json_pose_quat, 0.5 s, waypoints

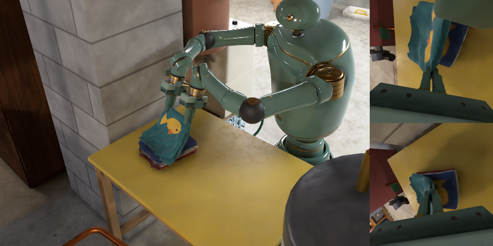R 650 -67 177, 35 15 -93, -84 -39 -38, 7. L 595 50 174, 34 16 -93, -84 -38 -37, 6. Base. Camera 884 1342 1098, -17 -80 -58, -97 23 -3
{"right": {"position": [0.650, -0.067, 0.177], "rotation": [0.159, -0.825, 0.531, -0.108], "gripper": 0.007}, "left": {"position": [0.595, 0.050, 0.174], "rotation": [0.161, -0.826, 0.531, -0.101], "gripper": 0.006}, "base": [0.000, 0.000, 0.000]}

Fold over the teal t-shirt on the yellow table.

{"right": {"position": [0.661, -0.051, 0.235], "rotation": [0.117, -0.847, 0.514, -0.074], "gripper": 0.005}, "left": {"position": [0.600, 0.063, 0.231], "rotation": [0.116, -0.849, 0.512, -0.066], "gripper": 0.005}}
